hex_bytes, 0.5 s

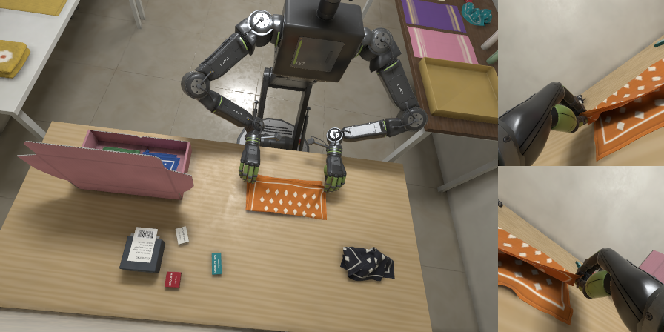R 112 1027 422, -8 74 -67, -5 -68 -73, 0, tips 15 46 122, 21 55 125, 4 54 124, -13 52 121, -28 53 109. L 423 1028 393, -6 74 -66, 7 67 74, 0, tips 12 -38 125, 20 -49 125, 4 -48 126, -13 -47 122, -28 -49 109. Base. Camera 1082, 9 90 42, 100 -10 0

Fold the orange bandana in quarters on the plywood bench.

7F87C07EB800800800FFF80080080080080080080080080080080080080080080081884B7E6800800800FFF800800800800800800800800800800800800800800800800800800
